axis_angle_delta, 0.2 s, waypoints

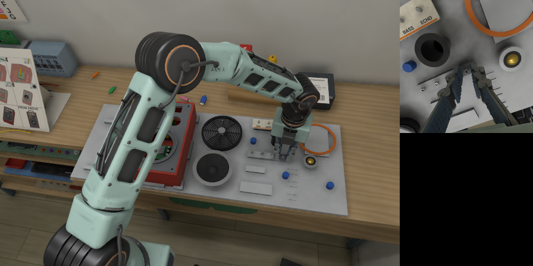R 448 -365 44, 0 0 -100, -19 -98 0, 18. Base. Camera -47 -259 862, 55 17 -82, 17 -98 -9

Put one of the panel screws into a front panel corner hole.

position: 0.0 0.0 0.0; rotation: -0.83 -0.05 -0.55 0.1; gripper: 0.0
base: 0.0 0.0 0.0
